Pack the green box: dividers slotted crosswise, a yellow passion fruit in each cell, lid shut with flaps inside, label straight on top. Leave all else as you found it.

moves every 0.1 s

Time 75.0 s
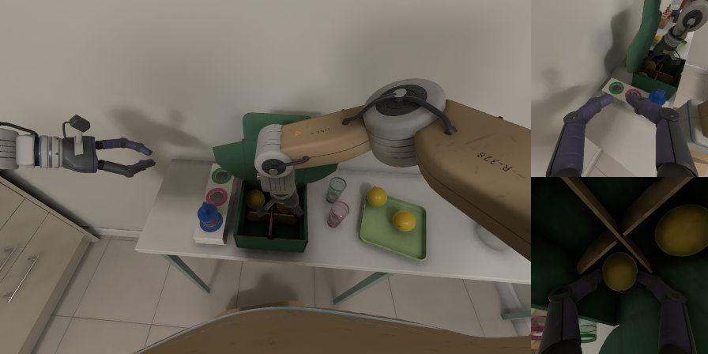C554 R516650336516595528435489575046t500469646i500532647e548553310 L431601338574554539546500411018t500518646i500483647e372564257 E492554

hold
Rt500507499i500488498
R501497499t500502499i500496499
Rt500499500i500501500
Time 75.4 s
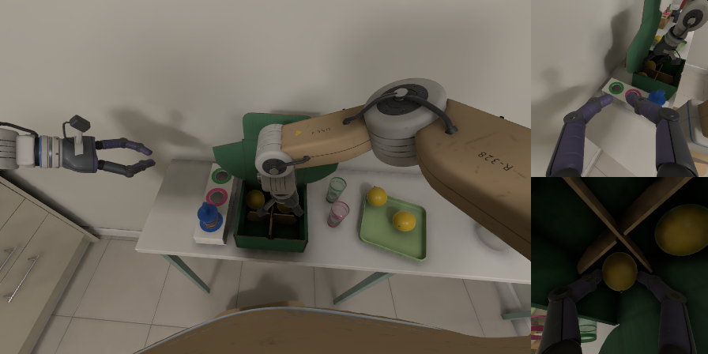C554 R516650336516595528435489575048t500468646i500532647e548552310 L431601338574554539546500411018t500518646i500483647e372564257 E492554

R501494499t500497500i500503500
R501480498t500496500i500504500
R502464497500500503500
R506455492500501513500i500502500
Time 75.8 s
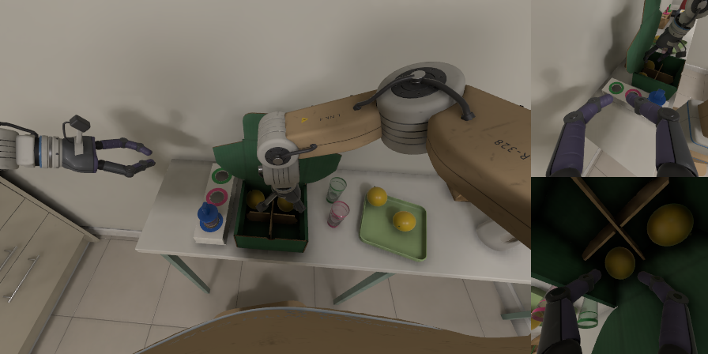C554 R516641336512595528435486575055t500464646i500536647e551548312 L431601338574554539546500411018t500518646i500483647e372564257 E492554

R512452487501502524500e575472514
R524465476498506526500e584482505
R536484463493510521500
R550494465489512517500
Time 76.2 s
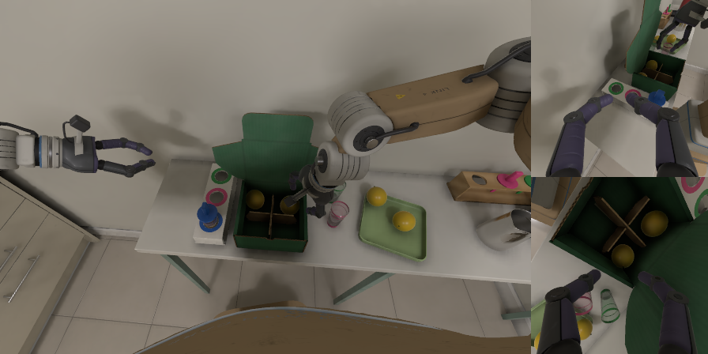C554 R526629325484596524450471582055t500464646i500536647e581541314 L431601338574554539546500411018t500518646i500483647e371564257 E492554

R561496479489512515500
R568495491489512515500
R572495495489512515500
R571496499490512515500
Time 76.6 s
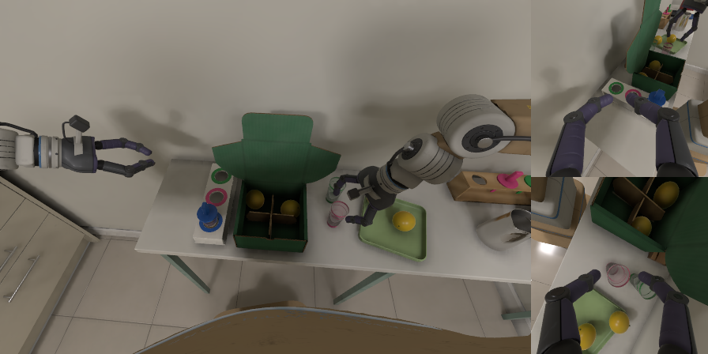C554 R552627321468594514471476593055t500464646i500536647e619542295 L430601338574554539546500411018t500518646i500483647e371564257 E492554

R568498507490512514500
R566502515490512514500e528495460
R564505524490512515500e513497479
R561508529490511514500
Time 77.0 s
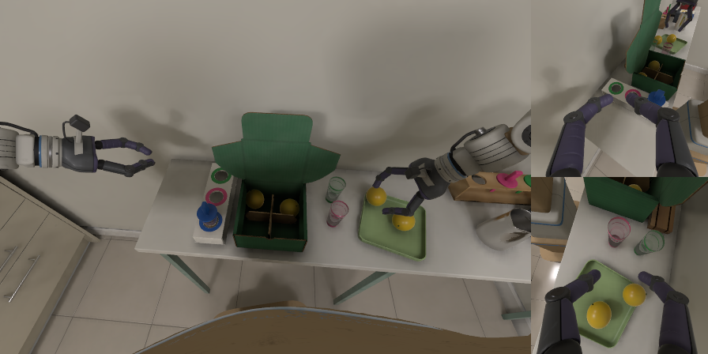C554 R579629329451587509491485598055t500464646i500536647e633541277 L430601339574554539546501411018t500518646i500483647e371564257 E492554

R558509531490511514500
R552511530491511512500
R542515526493510511500
R525518518495507507500
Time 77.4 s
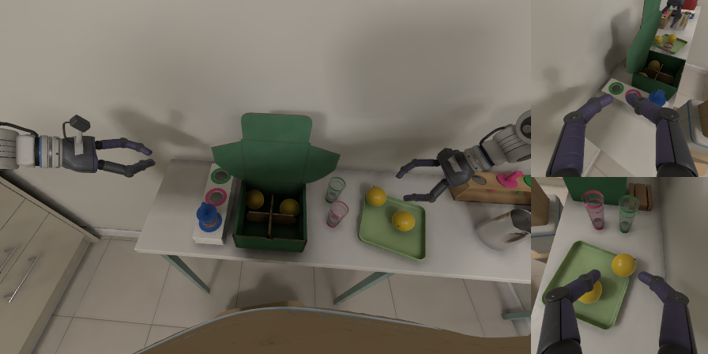C554 R598635340437577506507497600055t500464646i500536647e626546286 L430601339574554539546501411018t500518646i500483647e371564257 E492554

R506522509
R494518502
R494509499
hold
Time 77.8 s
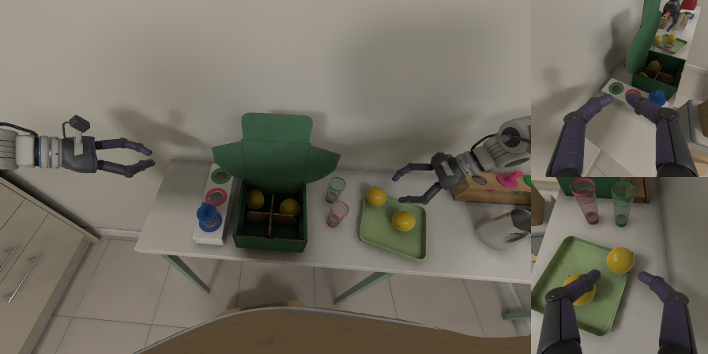C554 R598641342436577506508498600055t500464646i500536647e620553291 L430601338574554539546501411018t500518646i500483647e371564257 E492554

hold
hold
R499499499
hold
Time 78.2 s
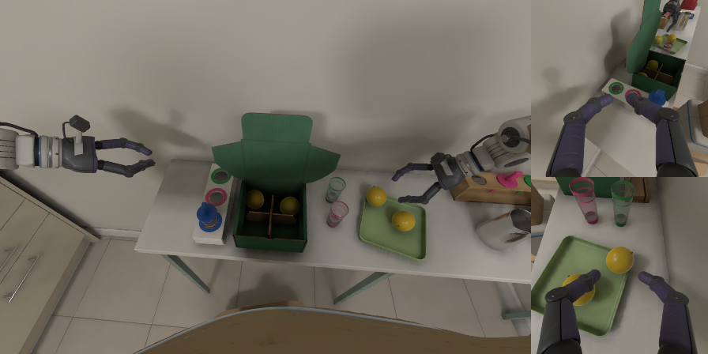C554 R598641342437577507508498600055t500464646i500536647e620553291 L430601339574554539546500411018t500518646i500483647e371564257 E492554

hold
hold
R493506498t500496500i500504500
R487513499
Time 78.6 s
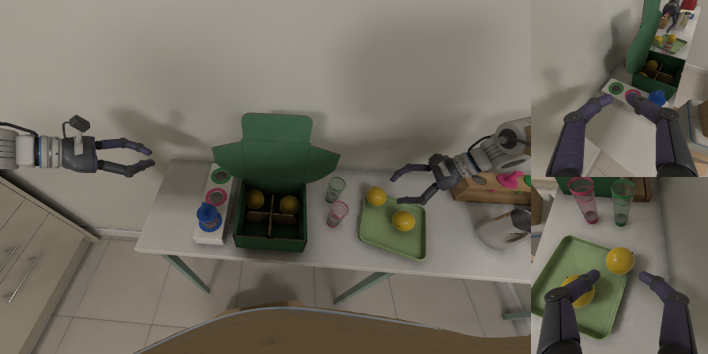C554 R596643342437577506508498600059t500462646i500538647e619553292 L430601339574554539546501411018t500518646i500483647e371564257 E492554

R484516500501500500500i500503500
R485515500
R487513500
R489511500
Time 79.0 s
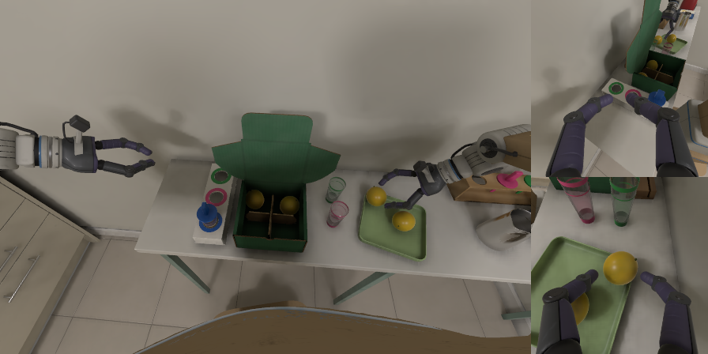C554 R591650342437577507508498600062t500460646i500539647e617558292 L430601339574554539546501411018t500518646i500483647e371564257 E492554

R492506499
hold
hold
hold
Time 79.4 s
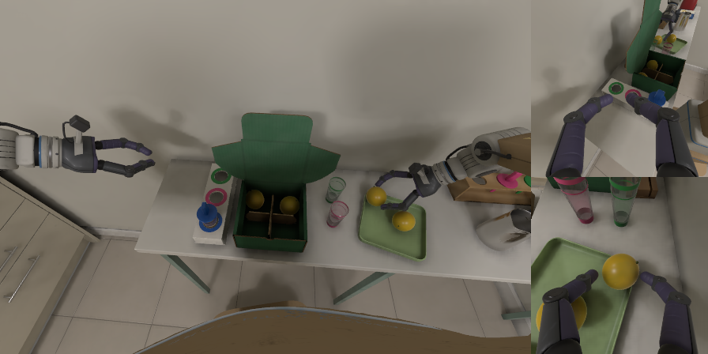C554 R589651342437577507508498600062t500460646i500539647e616560292 L430601339574554539546501411018t500518646i500483647e371564257 E492554

hold
hold
R498498499
hold
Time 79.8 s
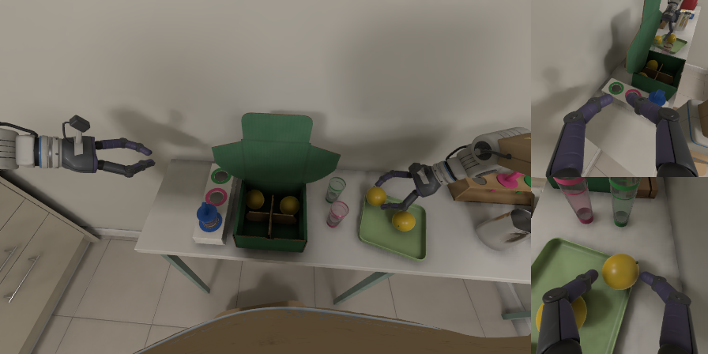C554 R589651343437577507508498600062t500460646i500539647e616560292 L430601339574554539546500411018t500518646i500483647e371564257 E492554

hold
hold
hold
hold
